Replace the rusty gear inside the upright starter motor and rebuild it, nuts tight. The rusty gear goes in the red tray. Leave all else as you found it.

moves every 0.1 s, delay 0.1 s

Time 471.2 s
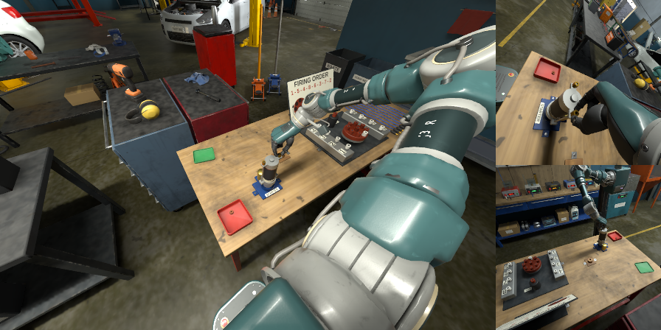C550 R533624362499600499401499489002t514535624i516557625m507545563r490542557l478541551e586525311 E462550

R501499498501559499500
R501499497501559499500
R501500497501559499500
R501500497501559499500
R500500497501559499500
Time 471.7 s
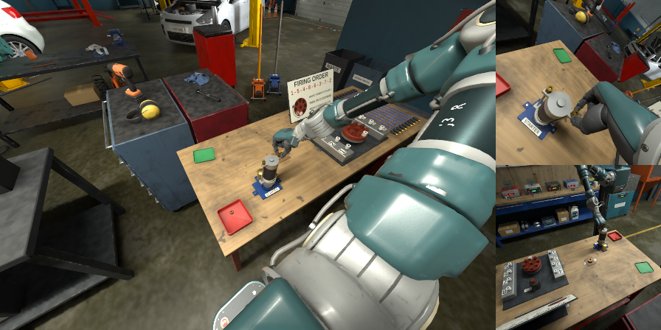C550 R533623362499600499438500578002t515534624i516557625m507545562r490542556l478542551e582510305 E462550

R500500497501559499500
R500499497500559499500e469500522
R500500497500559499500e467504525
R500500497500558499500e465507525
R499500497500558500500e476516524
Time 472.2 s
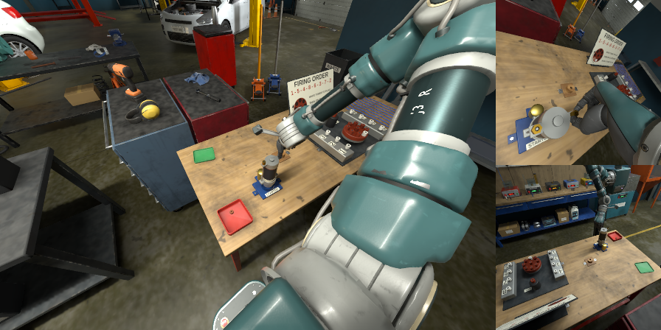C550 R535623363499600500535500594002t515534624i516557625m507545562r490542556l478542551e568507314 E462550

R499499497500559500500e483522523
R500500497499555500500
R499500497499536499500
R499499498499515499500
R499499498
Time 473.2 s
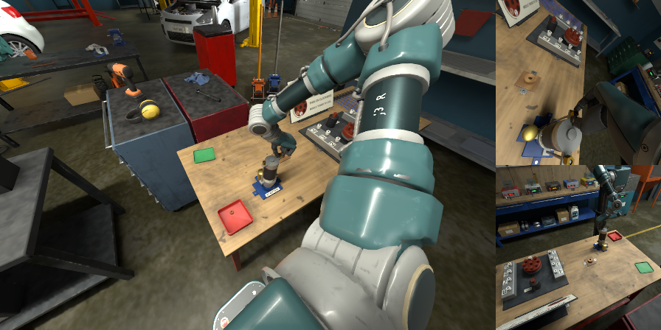C550 R536623362500600500596500529002t515534624i516557625m507545562r490542556l478542551e558515324 E462550

R500500500500456499500t500498500i500501500
R500499499500444500500t500498500i500502500e530491480
R500499498500442500500t500498500i500502500
R499499498501441500500t499494500i499507500m500499504r500500503l500499503e531490474
R499500499501441500500t499496500r500499504
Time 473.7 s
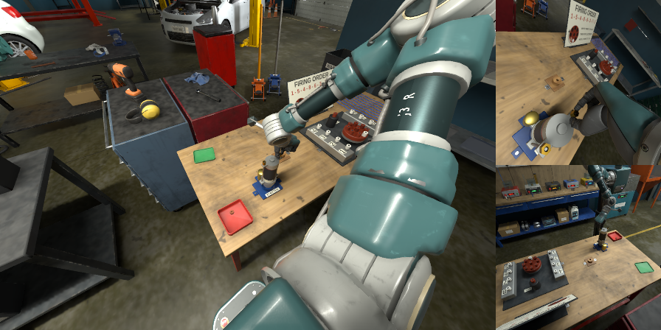C550 R535623362500600500554500584007t515531624i516560626m507545562r490542556l478542551e569511316 E462550

R499499499501441500500t500497500m500499508r500497504l501498506e523493476
R499499500500442500500r500499505l500499503
R500499499500442500500
R500499499500442500500m499501503r500500504l500500502
R500499499500442500500m499500502r500500502
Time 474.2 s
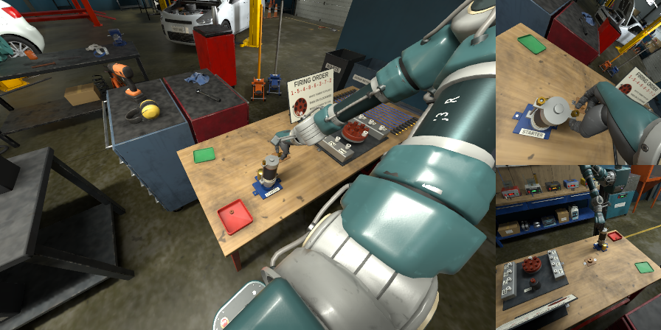C550 R533623362499600500457500590013t515527624i515567626m507543571r490541562l478540556e580508306 E462550

R499498499500441500500m500500502r500500502
R498499498500441500500m500500502r500500502l501500502
R498499498499441501500e505534518
R499499498499441501500
R500499498499442500500l500499501
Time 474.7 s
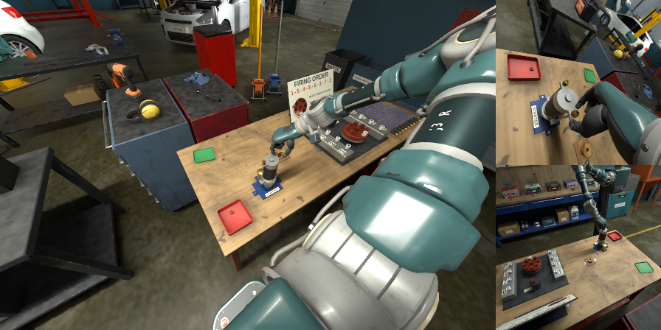C550 R533624362500600500401500510014t515526624i515567626m506543574r490540566l479540559e585519309 E462550

R500499497499443500500
R499499497499443500500
R499499496499443501500
R498499496499442501500
R498499496499441500500
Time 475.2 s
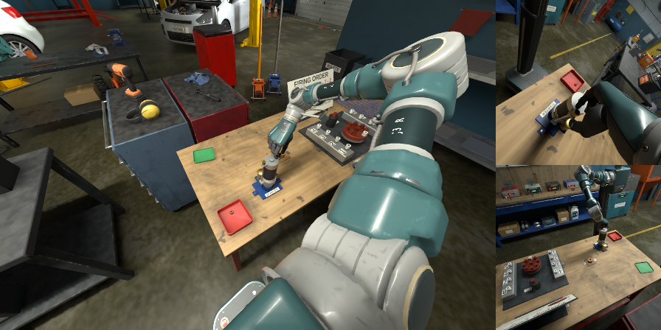C550 R535624362500600500437500423014t515526624i515567626m506544574r490540566l479539560e574531322 E462550

R499499497500441500500
R499499497500442500500
R501499497500442500500
R501499498500442500500
R500499498500444500500
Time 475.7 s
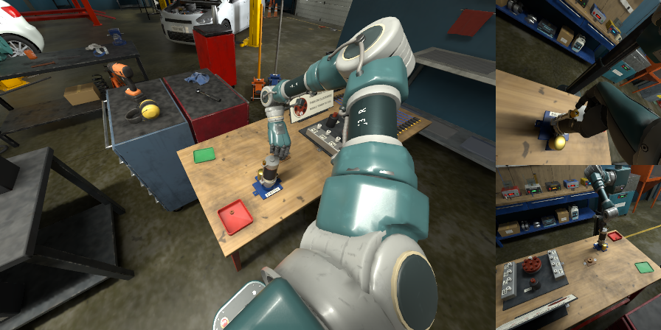C550 R535623362500600500532500405014t515526624i515567626m506544574r490540566l479539560e557527329 E462550

R500499498500462500500
R500499498500483499500
hold
hold
hold
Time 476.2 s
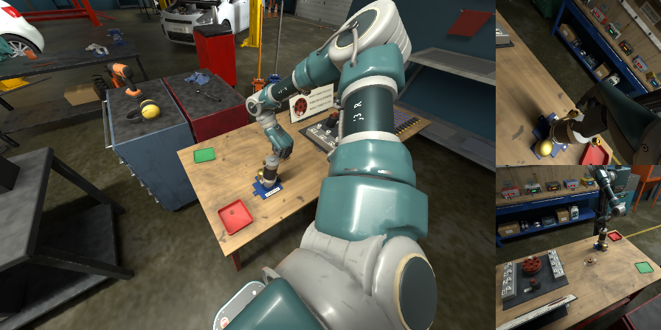C550 R535623362501600500577499436014t515526624i515567626m506544574r490540566l479539560e552523329 E462550

Rt500505500i500494500
hold
Rt500505500i501494500
Rt500505500i501494500
Rt500505500i501494500
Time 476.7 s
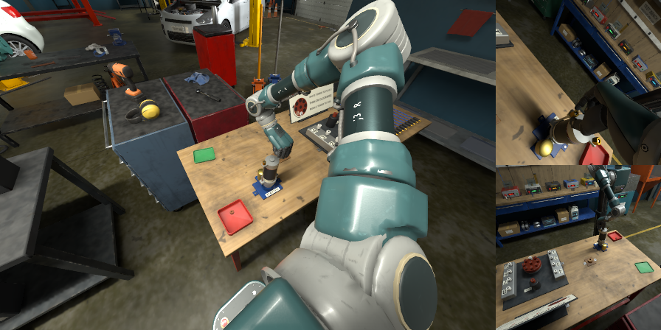C550 R535623362501600500577499436006t515531625i515561626m506544574r490540566l479539560e552523329 E462550

Rt500503500i501494500
R500499498t500502499i500497499
Rt500507498i501493497m500500499r500500499l500501499
Rt501512496i502489495m500500497r500500497l501500497
Rt501515495i502487495
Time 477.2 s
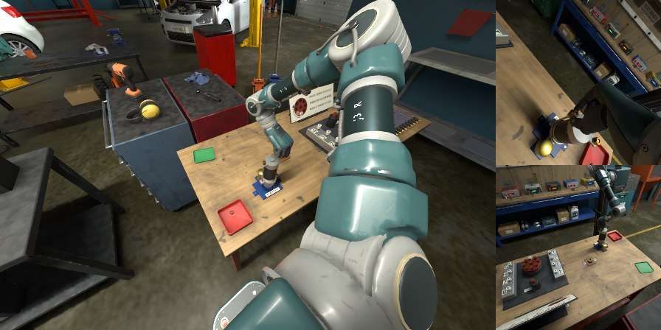C550 R535623362501600500577499436003t515533625i516557626m506544574r490540566l478539560e552523329 E462550

R500499499500510500500m500500497r500500497l501501497
R500499499500532500500t501513496m500500497r500500497l501501497
R500499499500550501500m500500497r500500497
R500499499501558501500m500500497r500500497l500500498
R500499499501559500500
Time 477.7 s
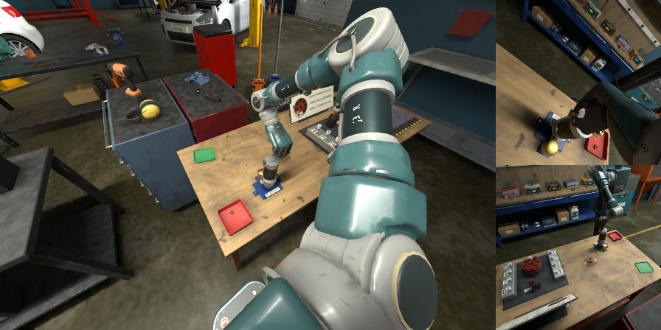C550 R536623362501600499548499412001t514534624i516557625m506544569r490540561l479540555e554526330 E462550

R499498499500559500500t503513496m500500497r500500497l500500498
R499498499500558500500
R500498499501559500500
R500498499501558500500m500500497r500501498l500501499
R500498499501556500500
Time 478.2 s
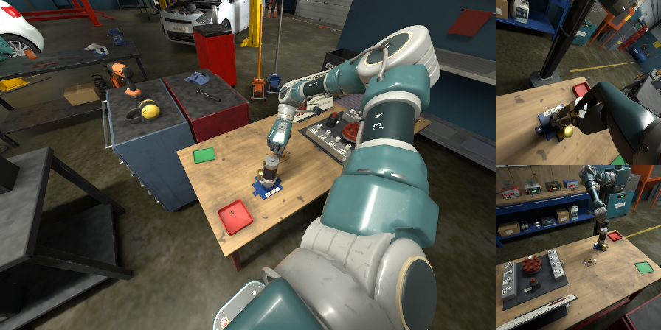C550 R535623362501600499451500413001t514535624i516557625m506544566r490540558l479540552e570530325 E462550

R500498499501555500500
R500498499501554499500t503512496m500501499r499501499l500501499e528485471
R500499499501554500500
R500498499501556499500
R500498499501558500500t503512496r500502499
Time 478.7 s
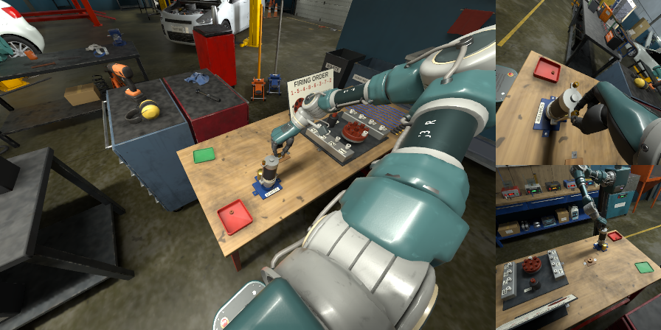C550 R533624362500600499401499489002t514534624i516557626m506545563r490541556l478542551e586525311 E462550

R501499498501559500500
R501499498501559500500
R501499498501559499500
R500499498500558499500
R500499498500558499500
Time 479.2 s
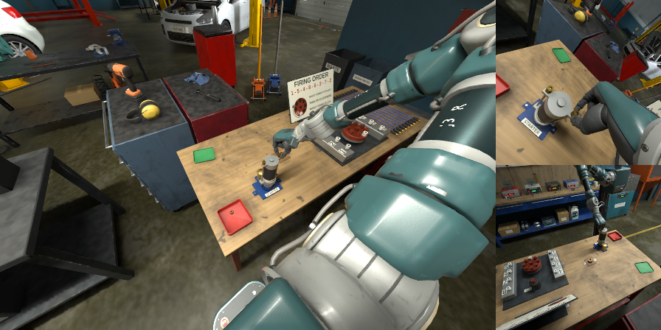C550 R533624362499600500439499579002t515534624i516557625m506545563r490543556l478542551e582510305 E462550

R500499498501558500500e469493519
R500499498501558499500
R500499498500559500500
R499499498500559500500e467508525
R499499498500559500500e479517524
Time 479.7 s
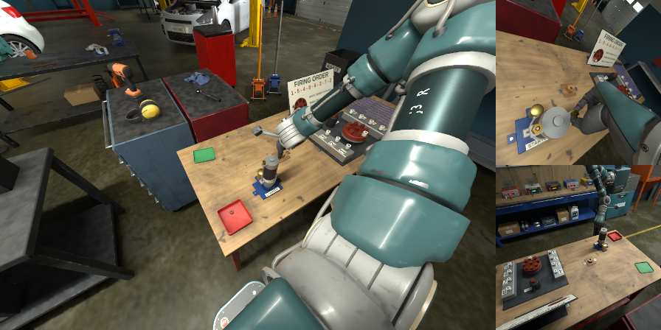C550 R535623362499600501534500594002t515534624i516557625m506545563r490543556l478542551e568507314 E462550

R499499498500558500500
R500499498499555501500
R499499498499536500500
R499499498499516500500
hold
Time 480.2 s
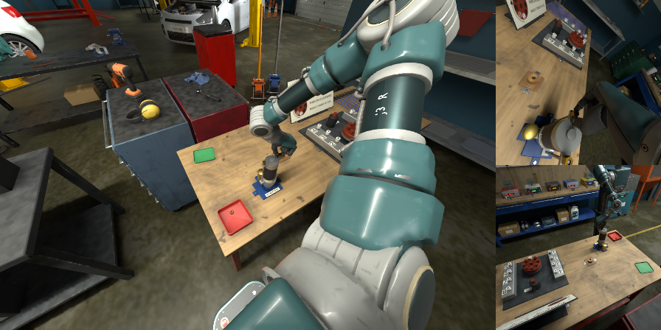C550 R536623362500600501595499530002t515534624i516557625m506545563r490543556l478542551e558514323 E462550

hold
hold
R499498499500498500500t502509498i502490497
R500498499501493500500t501503499i501497499
R500499499501475500500t500499500i500501500
